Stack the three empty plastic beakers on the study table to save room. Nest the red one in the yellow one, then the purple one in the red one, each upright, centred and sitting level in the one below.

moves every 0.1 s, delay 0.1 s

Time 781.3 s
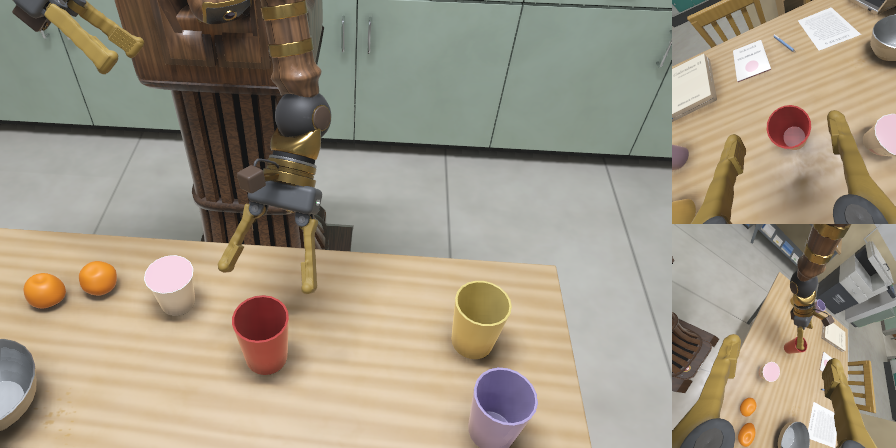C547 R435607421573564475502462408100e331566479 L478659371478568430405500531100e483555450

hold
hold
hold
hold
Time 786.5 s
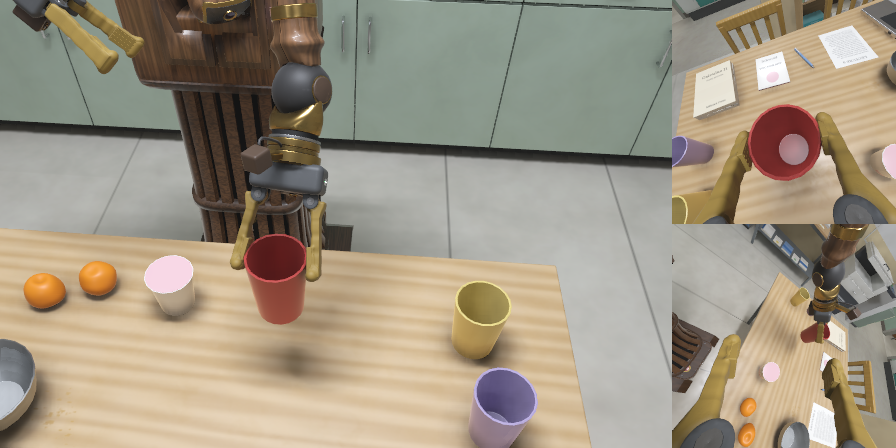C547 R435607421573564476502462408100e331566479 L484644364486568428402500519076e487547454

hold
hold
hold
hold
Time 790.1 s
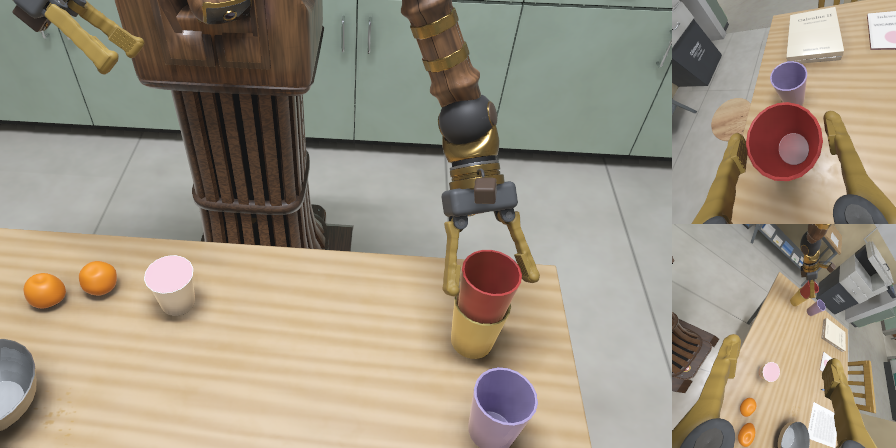C547 R435607421573564476502462408100e331566479 L552660370515568428402500480100e514558442

L499497503
L499492504
L499485506
L498473509
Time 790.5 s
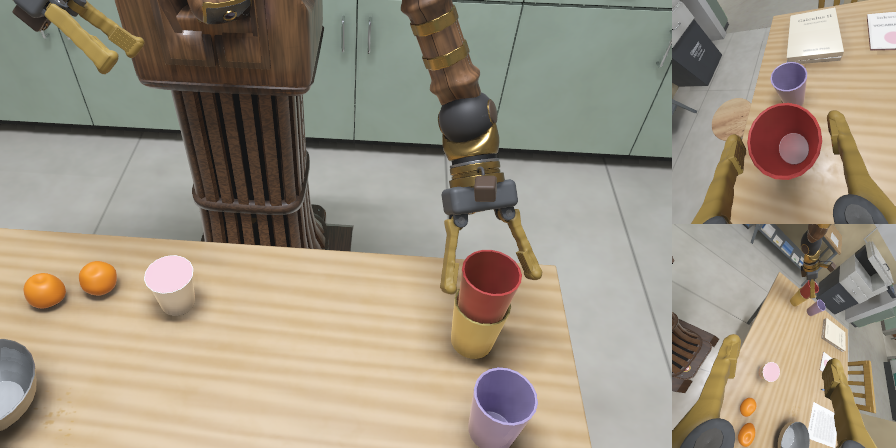C547 R435607421573564476502462408100e331566479 L552659370515568428402500480100e514558442

L498466511
L498466510
L498472509
L498482506
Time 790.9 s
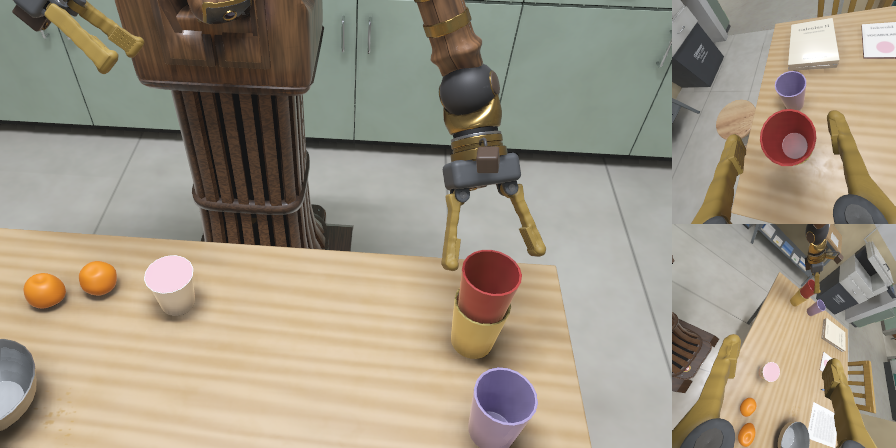C547 R435607421573564476502462408100e331566479 L551648373515568428402500480100e514548449

hold
hold
L500499502
hold
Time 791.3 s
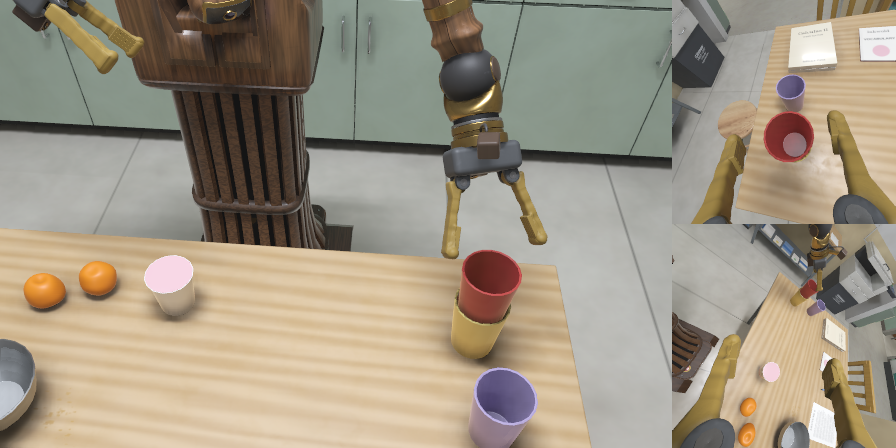C547 R435607421573564476502462408100e331566479 L551646373515568428402500480100e514546451

hold
hold
L499498494500497500500
L498496486499493500500
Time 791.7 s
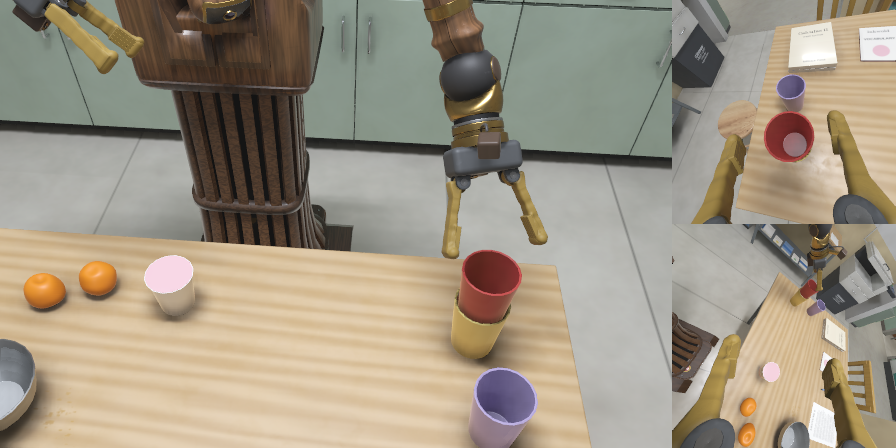C547 R435607421573564475502462408100e331566479 L551646373515568429402500479100e514546451

L497493475499487499500e473522482
L496492468498482499500e462530478
L495491464498479499500e458536477
L495494463498477499500e462541477
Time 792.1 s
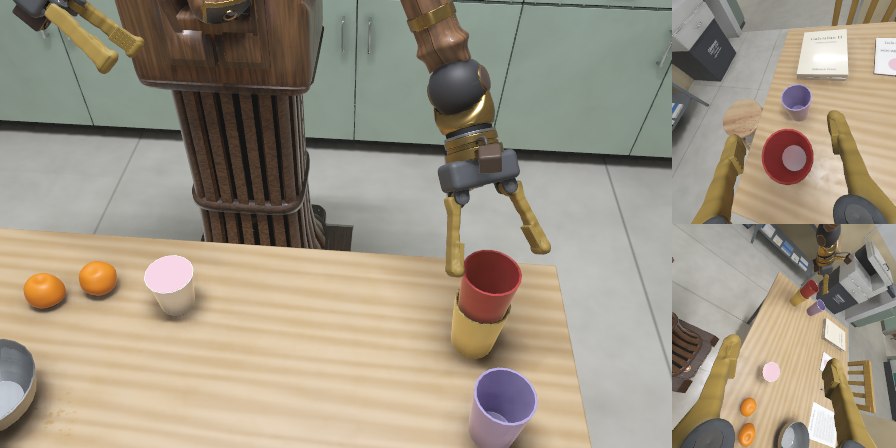C547 R435607421573564475502462408100e331566479 L551644365525567431406501466100e508549448

L495497464498477499500
L495502465497476498500
L494509467497477498500
L494517469497477498500e497559473
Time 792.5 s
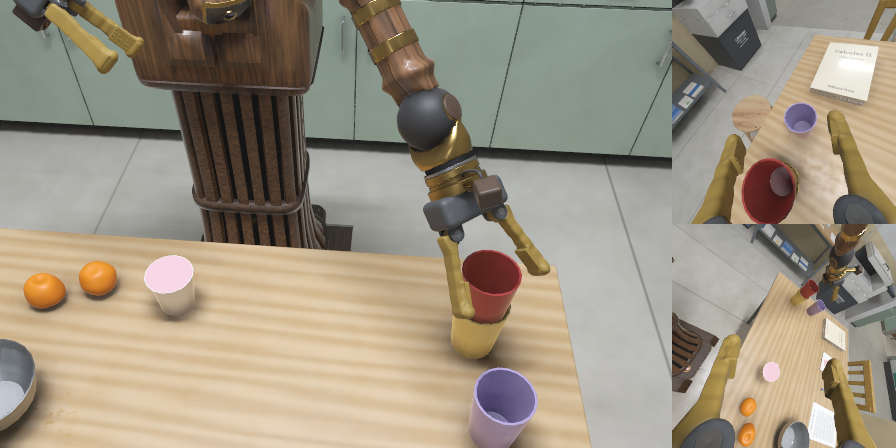C547 R435607421573564475502462408100e331566479 L550644353543566438417501444100e496559443

L494526473498478498500e508564472
L496533478498480498500e517566474
L497533485498486498500e522559479
L498528492
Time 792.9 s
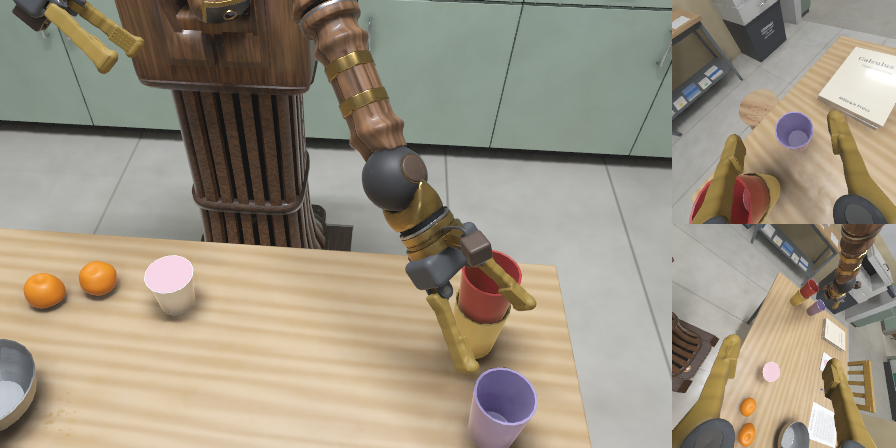C547 R435607421573564475502462408100e331566479 L548652344557564449433501426100e493573437

L499517498
L499508501
hold
hold
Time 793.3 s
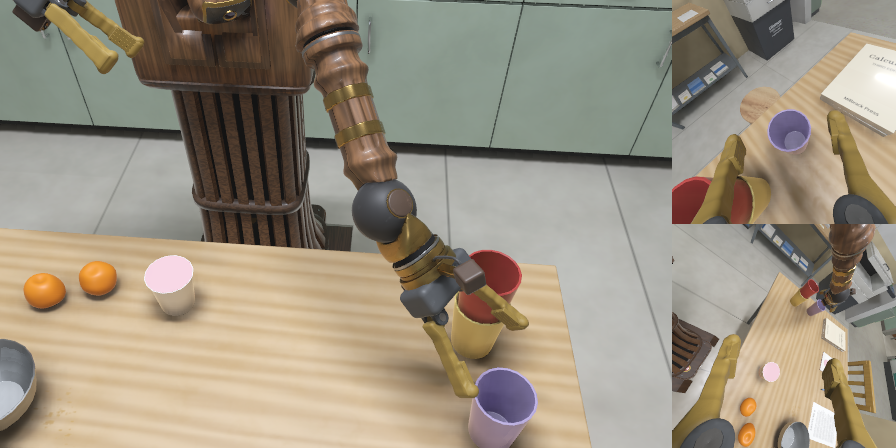C547 R435607421573564475502462408100e331566479 L548658342560563451436501423100e496581434

hold
hold
hold
L502506501
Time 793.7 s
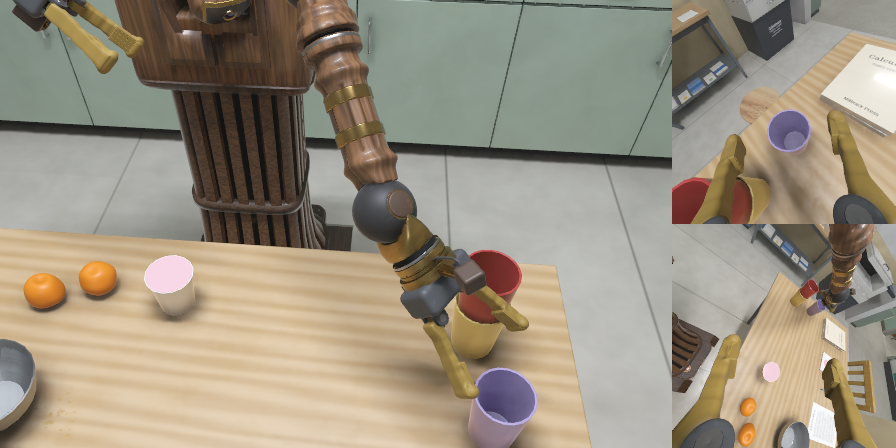C547 R435607421573564475502462408100e331566479 L548658341560563451436501423100e496581434

L505513498e527530491
L509525495e532544489
L512533493
L513535493
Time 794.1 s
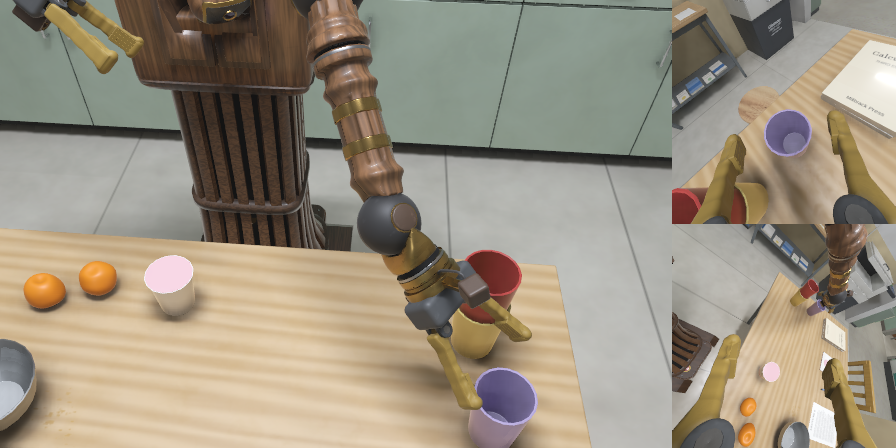C547 R435607421573564475502462408100e331566479 L550663340560563451436501423100e499585433

L511533495
L508526498
L505520502
L502511504
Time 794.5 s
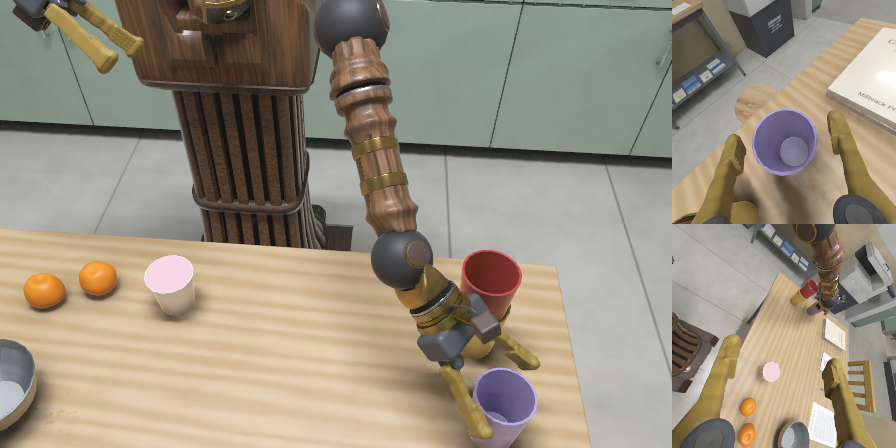C547 R435607421573564475502462408100e331566479 L554673336560563451436501423100e507597431

L500505506
hold
hold
hold
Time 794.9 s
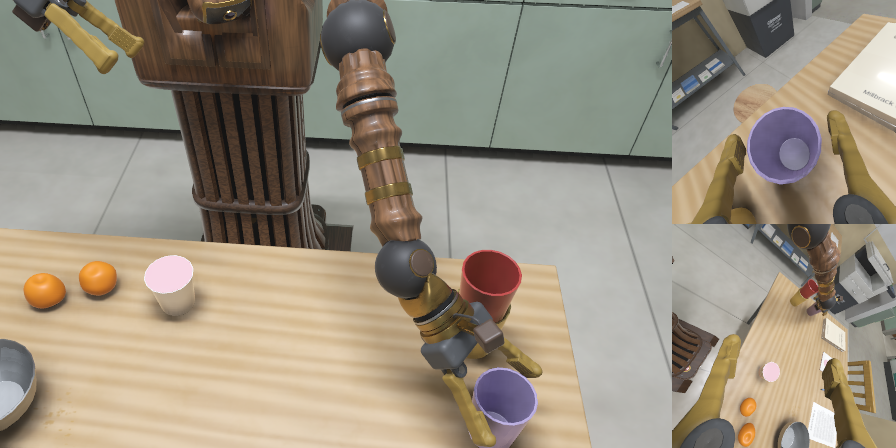C547 R435607421573564475502462408100e331566479 L555676336560563451436501423100e509601431

L497498508500500500470
hold
hold
hold
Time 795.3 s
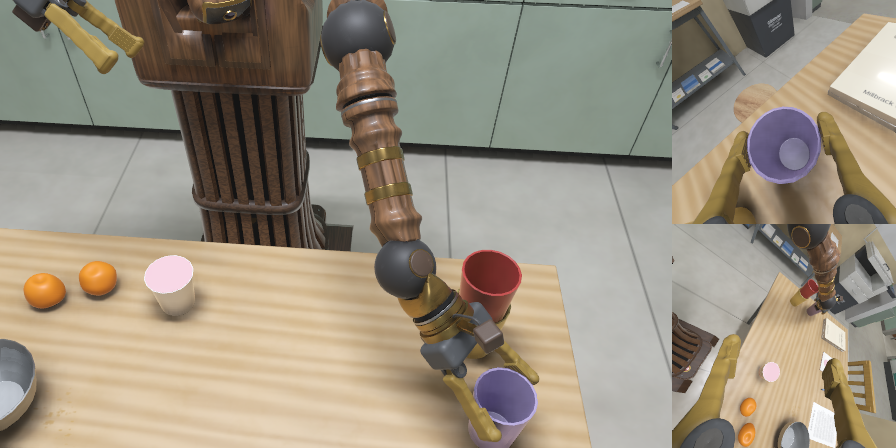C547 R435607421573564475502462408100e331566479 L555676336560563451436501423074e509601431

hold
hold
L498498507500501500495
hold
hold
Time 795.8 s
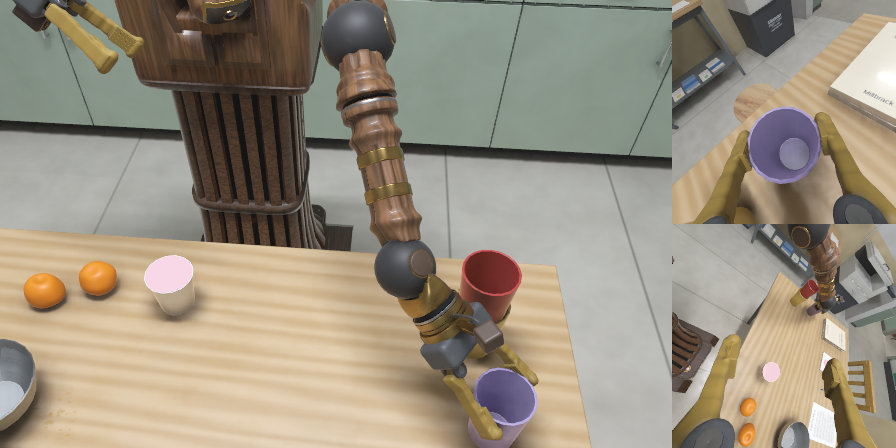C547 R435607421573564475502462408100e331566479 L555676335560563451436501423073e509602431

hold
hold
hold
hold
L497490508
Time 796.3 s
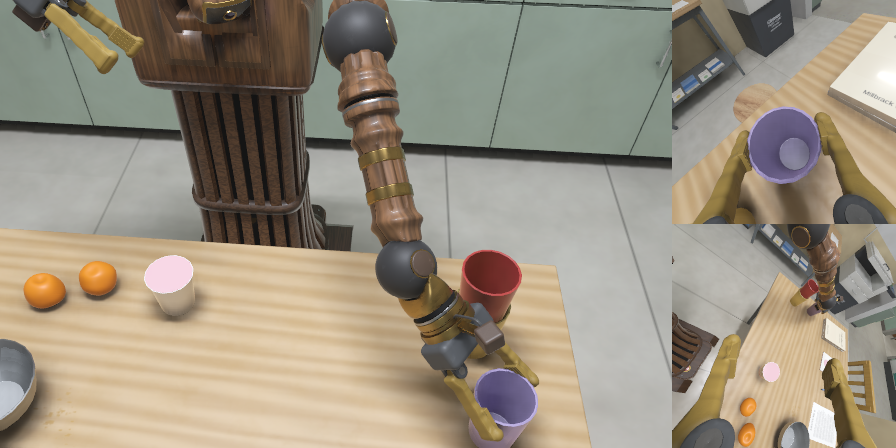C547 R435607421573564475502462408100e331566479 L555676335560563451436501423073e509602431

L497481508
L497465506499502500500
L497452506499504500500
L496440506499507500500
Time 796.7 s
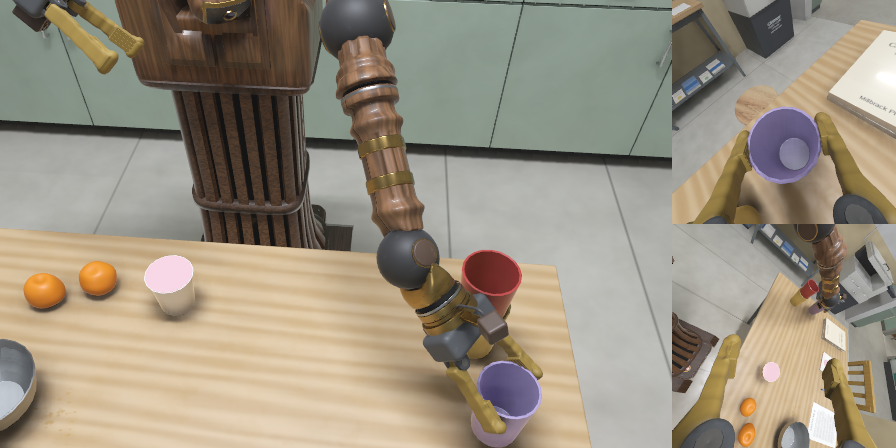C547 R435607421573564476502462408100e331566479 L555669335560563450436501423073e508597431

L496434507500511500500e505456505
L496432509500514500500e507452510
L496431512500516500500
L496432517500517500500
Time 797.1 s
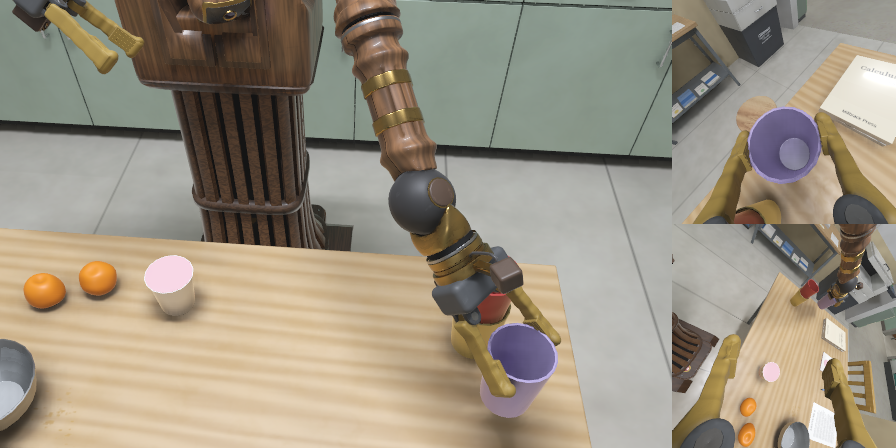C547 R435607421573564476502462408100e331566479 L555649336554563444427500431073e506578434

L496434523500517500500
L496442530500517500500
L495453536500515500500
L495469536500513500500
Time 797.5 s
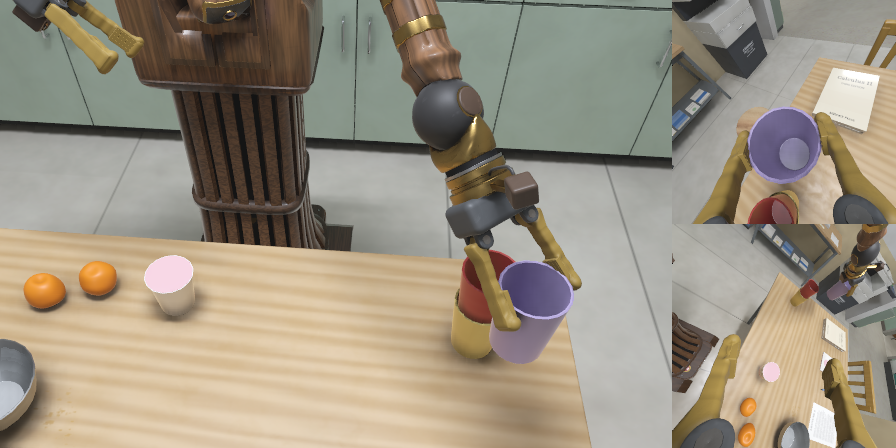C547 R435607421573564476503462408100e331566479 L554629343543563435416500445073e508556443

L496483532500509500500
L497493522501506500500
hold
hold
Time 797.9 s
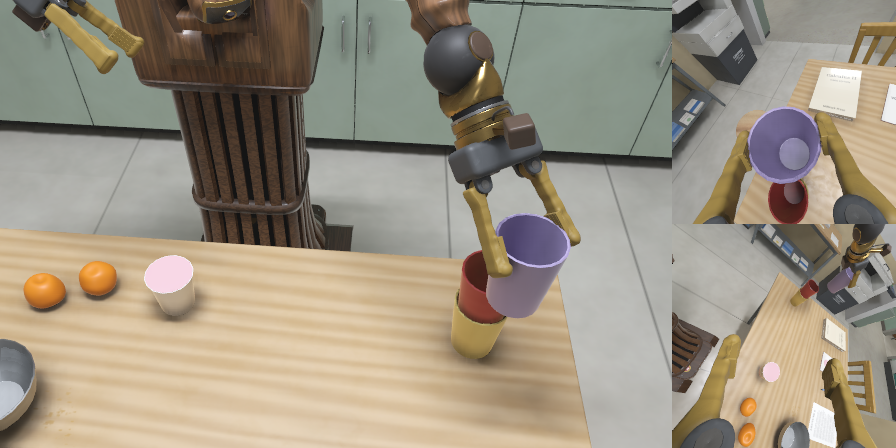C547 R435607421573564476502462408100e331566479 L553623351536563431411500454073e507545451

hold
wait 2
L499501503
hold
hold
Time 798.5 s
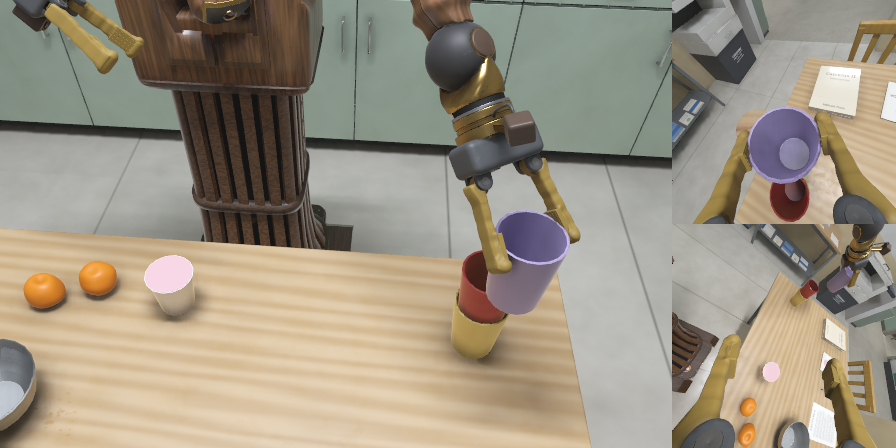C547 R435607421573564475502462408100e331566479 L554622352536563431411500454073e508545452

hold
hold
L498502503
hold
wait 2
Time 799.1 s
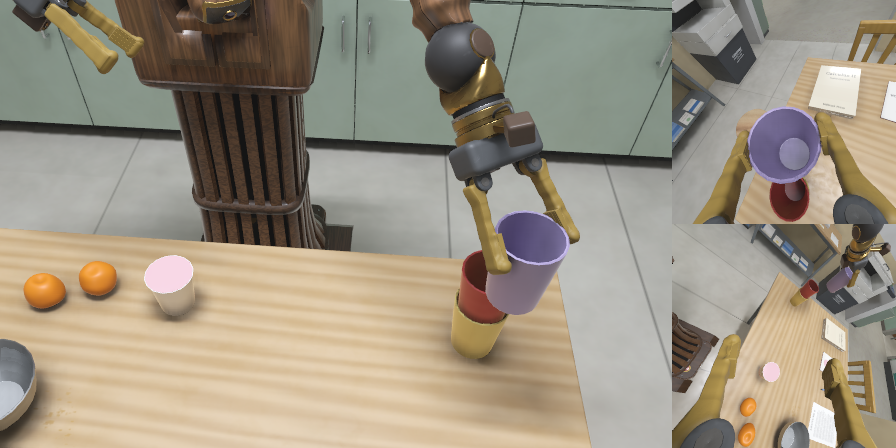C547 R435607421573564475502462408100e331566479 L553623352536563431411500454073e508545452

hold
L499500510500501500500
L498501518500503500500
L497504531500505500500
L496508541500507500500
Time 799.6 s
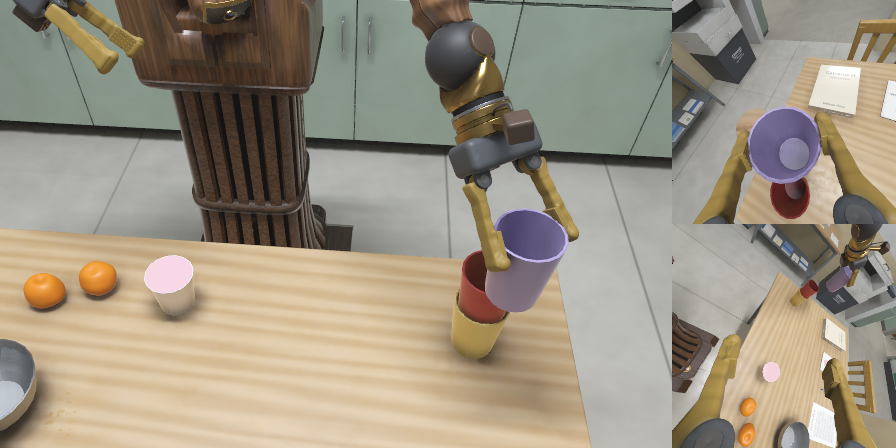C547 R435607421573564476502462408100e331566479 L553623354535563431411500455073e506544452

L497515543500508500500e482507496
L498520539501507500500e486513491
L500524528e492518485
L500525517
